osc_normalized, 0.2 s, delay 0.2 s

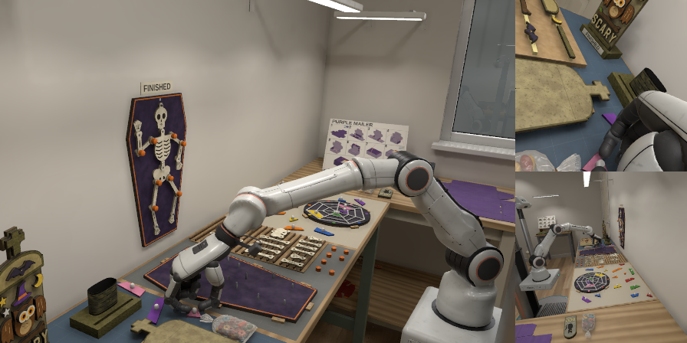R 590 581 7, 0 0 -100, 65 76 0, 4, tips 24 49 154, 25 86 156, 9 62 103, -14 57 92, -30 56 83. Base. Camera -26 1282 641, 52 -81 -28, -83 -56 5

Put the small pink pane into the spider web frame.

[0.000, 0.000, 0.000, 0.000, 0.000, 0.000, 0.99, 0.000, 0.015, -0.005, 0.001, -0.024, -0.003, 0.002, -0.002, -0.021, 0.002, 0.006, -0.019, -0.002, 0.001, -0.022, 0.000, 0.000, 0.000]
